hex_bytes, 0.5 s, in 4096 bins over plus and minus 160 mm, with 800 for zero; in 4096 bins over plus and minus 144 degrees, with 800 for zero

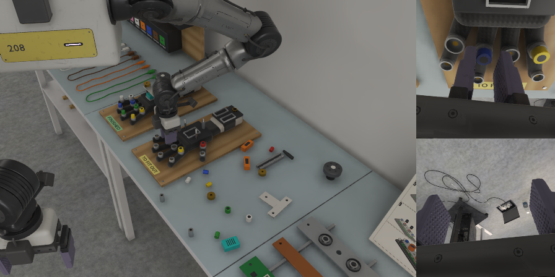R -295 622 387, 0 100 0, 99 0 12, 94. L -134 894 1010, 0 100 0, 45 0 -89, 24. Base. Camera 958, 0 67 74, 100 1 0

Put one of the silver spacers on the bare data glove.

80080080080080080000054ACDE7D57FE807807B50800800800
